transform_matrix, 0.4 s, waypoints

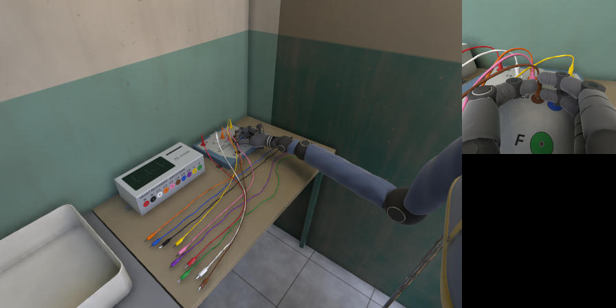R 950 -450 66, 99 4 -14, 4 -100 -3, 2, tips 0 -14 159, 15 8 161, -15 13 161. Base. Camera 309 452 778, 48 -64 -60, -81 -59 -2
matrix: 0.138 0.041 0.990 0.950 -0.020 -0.999 0.044 -0.450 0.990 -0.026 -0.137 0.066; gripper: 0.002; thumb: 0.000 -0.014 0.159; index: 0.015 0.008 0.161; middle: -0.015 0.013 0.161
base: 0.000 0.000 0.000

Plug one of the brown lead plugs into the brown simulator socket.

matrix: 0.138 0.040 0.990 0.949 -0.018 -0.999 0.043 -0.450 0.990 -0.024 -0.138 0.053; gripper: 0.000; thumb: 0.000 0.001 0.150; index: 0.015 -0.005 0.153; middle: -0.015 0.000 0.154
